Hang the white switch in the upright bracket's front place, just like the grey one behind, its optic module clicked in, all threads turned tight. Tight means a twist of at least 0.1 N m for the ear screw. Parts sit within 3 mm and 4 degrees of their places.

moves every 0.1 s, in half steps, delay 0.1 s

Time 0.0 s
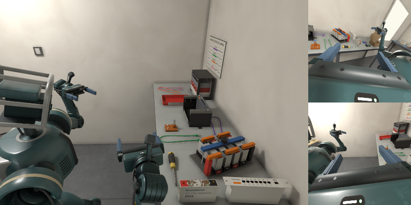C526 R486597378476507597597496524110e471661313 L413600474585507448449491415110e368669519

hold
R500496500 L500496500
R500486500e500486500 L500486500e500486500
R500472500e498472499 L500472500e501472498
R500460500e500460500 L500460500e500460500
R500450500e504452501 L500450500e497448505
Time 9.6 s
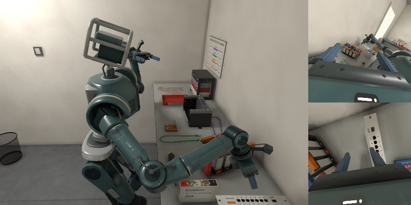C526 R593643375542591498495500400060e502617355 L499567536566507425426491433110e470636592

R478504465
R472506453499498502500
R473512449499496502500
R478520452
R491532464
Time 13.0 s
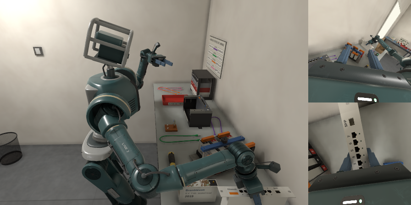C526 R591647360541591499498500400042e496617351 L527571522565514426427487433048e468628597

R494456501500508500500 L551518463503498510500e484410530
R492464501500506500500 L541516470501498508500e505432513
R492464501500508497500 L542516471501498508500e546476494
R484458501500516497500 L552524458504498512500e598512469
R476452503500526500500 L561532438507498517500e628520451
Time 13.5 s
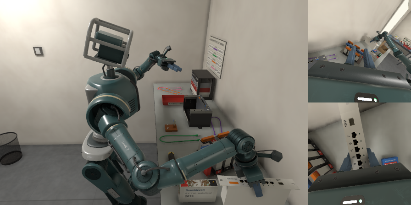C526 R589636360542591496491500400042e497613350 L541577512565522427429483432024e469610602

R467450501500534500500 L563540425508496523500e631512436
R459452503500542497500 L557546420510494527500
R453456504500546497500 L547554416512494528500
R452460505501546498500 L539558415514492532500
R450468504500546500500 L527562414516490536500
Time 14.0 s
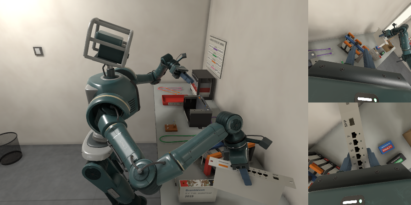C526 R579625361538590481456500410042e496610349 L556590490560544432437474427024e502613585

R448474505500546500500e493486493 L515562410517488539500e576470414
R442480506498546499500e485476487 L501564412518486540500
R438486505498546499500e482470484 L490564414520484541500
R437492507500546500500e477472484 L474562415522482542500
R437496509500548500500 L460558418524480542500
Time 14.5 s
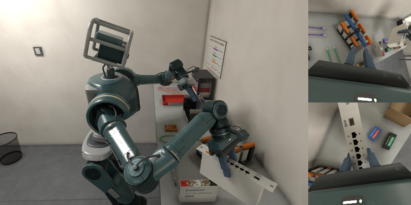C526 R564620362527590466422499437042e493605346 L557607466545574449458467415024e522606560

R437496509500548500500 L445552422527478541500
R435496508498546499500e470434484 L434548424529478542500e526466381
R437496507498544499500e465426487 L426538428530476544500e514444387
R437496507500544500500e471436492 L419532431533476540500e499426394
R447496506500538500500e478452497 L424522441530476534500e491426403
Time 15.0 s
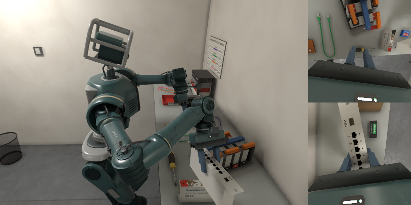C526 R547620364511590457403500475042e486591343 L541620445518596480488481402024e530596530

R457498506500530500500e482462497 L429518452526480528500e482436418
R469498505500522500500e488474499 L447512467519486521500e482460438
R480494503500514500500e494484501 L466504479512490514500e486474461
R490494503e497492500 L484502488
R496496502500502500500e500498500
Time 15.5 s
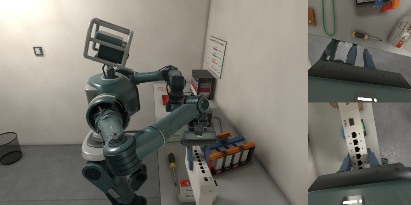C526 R538620365501590456400500497042e481582342 L527623435500600500505500400024e526581510

Re502498501 L499500502500500500500
hold
hold
hold
L500500500 B497502500
B493507500
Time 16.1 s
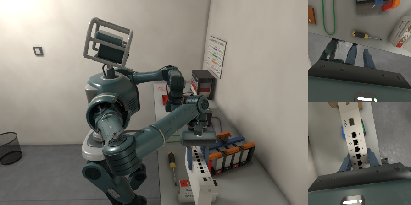C526 R538620366501590456400500498042e481582342 L526624435500600500505500400024e526581509

B487514500
R498494503497500500500 B481521500
B476526500
R498494503 B472530500
B469533500
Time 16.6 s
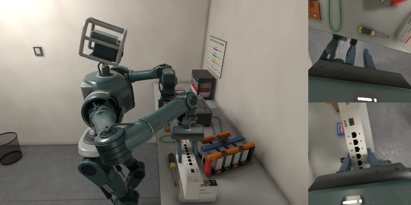C526 R528620375500590455400499498042e474582350 L517624444500600500505500400024e518581517

B468535500
B467535500
B468534499
B470533499
B473530500
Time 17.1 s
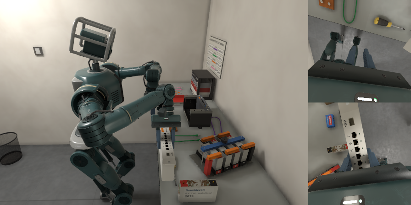C526 R510620393500590455400499498042e456582368 L499624463500600500505500400024e500581535

B476525500
B481520500
B487514500
B493508500
B499503500
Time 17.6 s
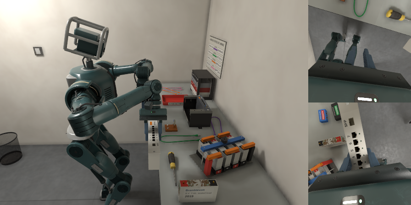C526 R500620405500589455400499498042e444582381 L488623474500600500505500400024e488581547

B504505500
B509511500
B514518500
B519524500
B522528500
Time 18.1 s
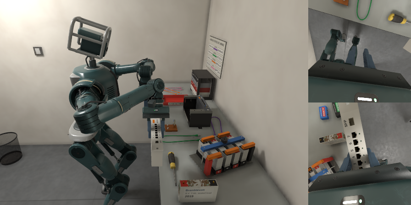C526 R504620410500590456400499498042e447582385 L492623479500600500505500400024e491581552

B525532500
B526534500
B527535500
B527535500
B527534499
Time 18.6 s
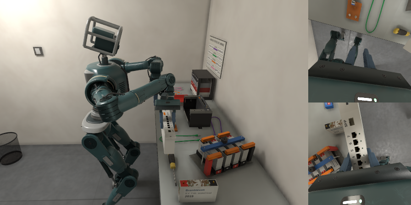C526 R517620428500590455400499498042e460582403 L506624497500600500505500400024e504581570

B525531499
B522527500
B518522500
B513517500
B508511500
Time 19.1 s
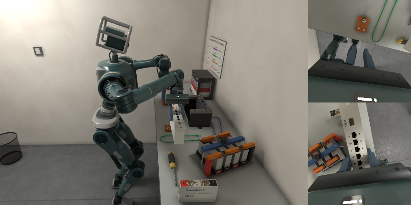C526 R529620443500589455400499498042e472582419 L518624513500600500505500400024e517581586

hold
hold
hold
hold
hold
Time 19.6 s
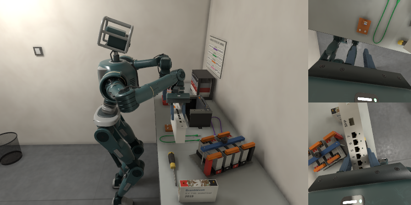C526 R530620445500590456400499498042e474582422 L519624514500600500505500400024e518581588

hold
hold
L500510500
L500522500
L500542503
L502560501
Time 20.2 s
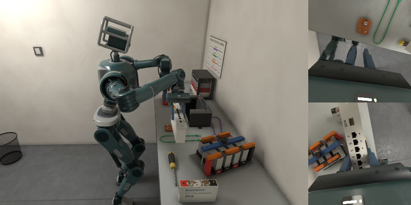C526 R530620445500590455400499498042e474582422 L519627514500600500505500400024e519582588

L502580501
L500590500
L502596501
L502594501
L502584501
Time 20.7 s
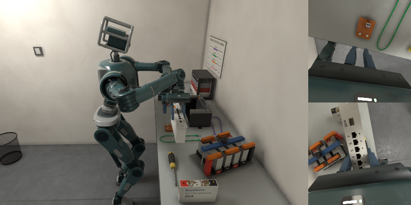C526 R530620445500590455400499498042e474582422 L519650515500600501505501400024e520593589

L500570500
L500548500
L500530500
L500514500
hold
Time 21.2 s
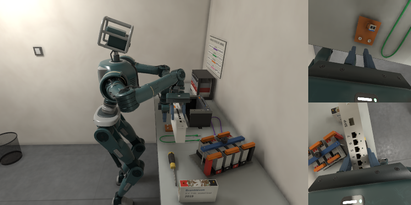C526 R530620445500590455400499498042e474582422 L520664515500600500504500400024e520601589

hold
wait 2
L504502501
L510508503
L517518504499498502500
L521524505
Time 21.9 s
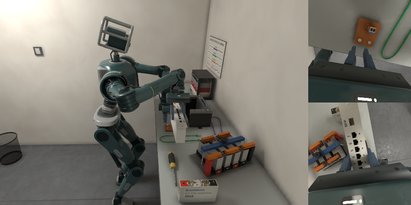C526 R530620445500590455400499498042e474582422 L521666515500600500505500400024e520602589

L521528505
L517528504
L510524503
L504518501
L500512500
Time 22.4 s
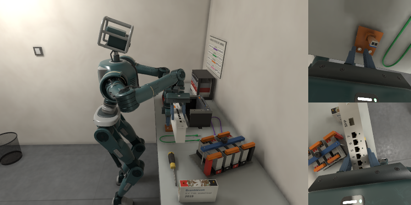C526 R530620445500590455400499498042e474582422 L526673516499600500505500400024e520606590

L498506499
L500502500
hold
L499500502500500500476
hold
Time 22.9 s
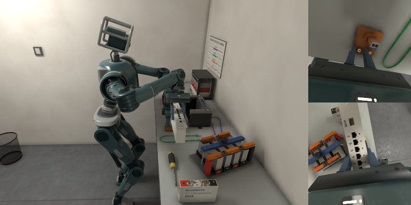C526 R530620445500590455400499498042e474582422 L526674516500600500505500400024e520607590

hold
L500500500
hold
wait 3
R502492511 L500496500
R505488521 L500490500
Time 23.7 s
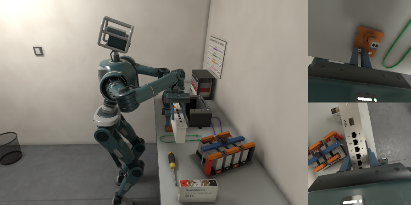C526 R530620445500590455400499498042e474582422 L526674516500600500505500400009e520607590

R509482539e524470517 L499478502
R514478556e534450529 L499466504
R520470573e540434541 L500456517500494497500
R523468582e543424553 L501450537500484497500
R524466588501500498500e542422562 L500452562501474496500
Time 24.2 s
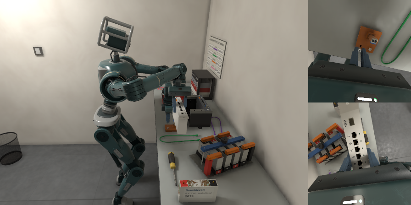C526 R534615459500590456400499498042e481572428 L526666518501600500508500400009e521603592

R522468589e540430568 L499460580500466493500
R522474589e545448568 L499468595500460490500
R524480591e546462570 L500470603498458489500
R526488592e539458579 L502470604497456490500
R526492592e537462583 L502472604497454490500
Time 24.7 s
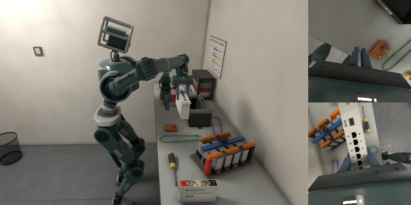C526 R541609483500590456400499498042e494556446 L526656542509600500541496409009e522595614

R526494592e539476579 L506470602497454490500
R525496593501500498500e541490578 L511468599495456489500
R523498592e537496580 L525462593493456490500
R523498592e533500582 L535456589493456490500
R524502591e531504584 L545452586493456490500
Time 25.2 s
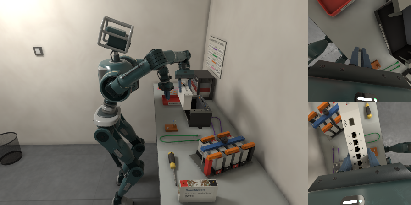C526 R547609508500590457400499498042e504551468 L530647568519598500574485435009e515590641

R524510591501498498500e530510582 L550450585491456489500
R524518588e527518580 L553448584491456489500
R521528584e524526581 L553448581488456489500
R522536579e522532579 L553448581488456489500
R522540577e519536577 L553448581488456489500
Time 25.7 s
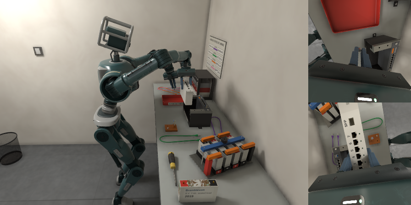C526 R554614531501590457400500498042e512555490 L543633591529596500592473472009e501586660

R519536567e512534570 L548452574488460489500
R514530556501500498500e508532557 L541460563487466491500
R509520539e504522540 L529470545490476493500
R505512523e501514526 L518480527496486495500
R503504510e501508513 L508490513500494497500
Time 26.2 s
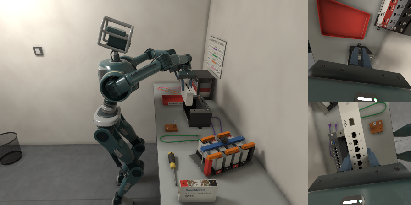C526 R558623546501591458400500498042e516564507 L554623608536593500593464504009e492585668

Re499502504
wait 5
L498500499
hold
hold
hold
R506496499
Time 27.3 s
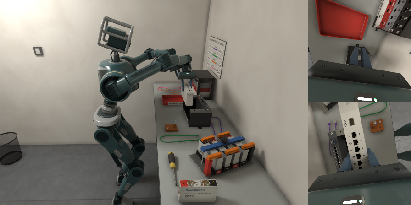C526 R558624547501591458400500498042e516565509 L555622609537593501593463505009e491585669

R514498500
R525504503499500502500
R534506504499502502500
R534510504
R528512502
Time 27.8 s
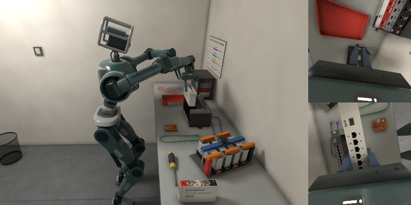C526 R564625547499591458400499499042e516568513 L555622609537593501593464505009e491585668

R516516502
R504518501
R500518500
R500514500
R499510502
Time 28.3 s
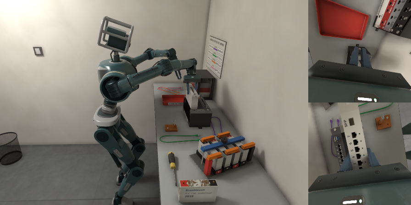C526 R567631548500591458400499499042e517573515 L555622609537593501593463505009e491585668

R499506502
hold
hold
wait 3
R500504500
R500514500
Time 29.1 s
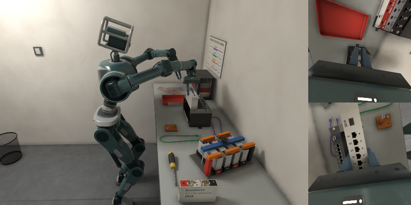C526 R567632548500591458400499499042e518574516 L555622609537593501593463505009e491585669

R500530500
R500544500
R500556500
R500560500
R499556502
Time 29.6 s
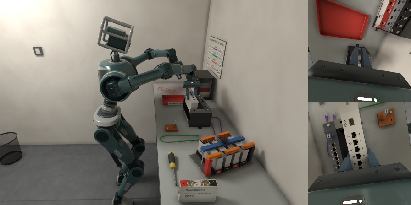C526 R567643548499591458400499499042e519579515 L555622609537593501593463505009e491585669

R499546502
R499532502
R499520502
R499510502
R499504502
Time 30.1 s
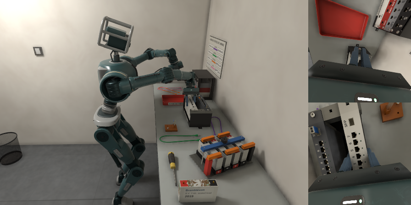C526 R567655548500591458400499499042e520585516 L555622609537593501593463505009e491585669

hold
R498504499500500500518
hold
hold
hold
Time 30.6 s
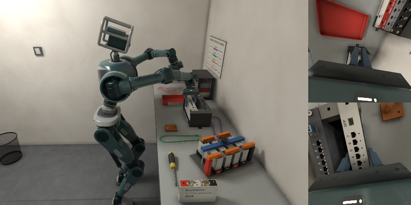C526 R567656548499591458400499499056e520586516 L554622609537593501593463505009e491585669

hold
hold
R499492504
R499482509
R496470512500496500500
R495462511502490501500
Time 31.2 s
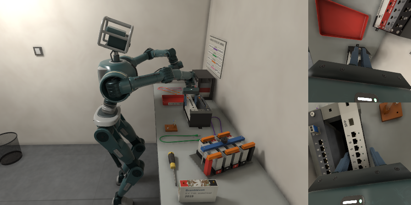C526 R567653549500591458400499499060e520585517 L554622609537593501593463505009e491585669

R484462498505480503500
R473466483508468506500
R463478466511454508500
R446486452510442510500
R435492447511436508500e489448387 L494496498
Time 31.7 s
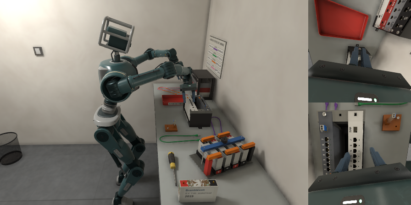C526 R561645545508593465405497470060e520574505 L555622609536593500593464505009e491585669

R446496445509436504500
R452502444508436503500
R449502444504436501468
R447508443504436498500
R449516444501436496500
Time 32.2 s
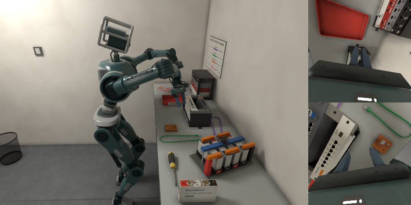C526 R547644530524596482439501421053e515564475 L554622609537593500593463505009e491585669

R452520444497436493500
R452520446497436490500
R454520450497442490500
R461516458495452489500
R472512470496466492500
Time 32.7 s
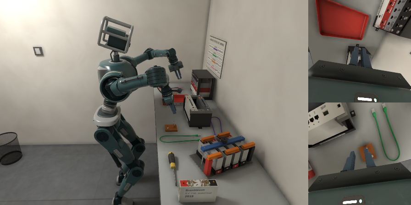C526 R534649516538593499491503400028e505566451 L554622609537593501593463505009e491585669

R483508483498480496500
R491504491498492499500
R497502498498498499500
hold
hold
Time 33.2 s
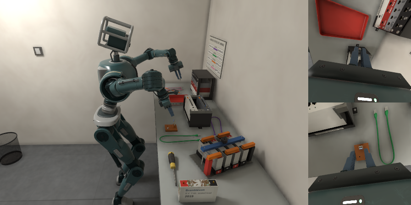C526 R531650512541591503505501400028e500569443 L554622609537593501593463505009e491585668

hold
R503506500
R504512498500502500500
R507522497500504500500
R511530498502504501500e513532499
R513534499502504501500e513542495
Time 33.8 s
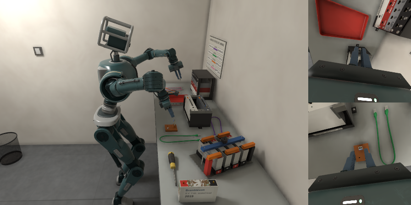C526 R532653512541591502503501400028e501570444 L554622609537593501593463505009e491585668

R514534498500504500500e514538500
R511530498
R510524500
R507516500
R504510501
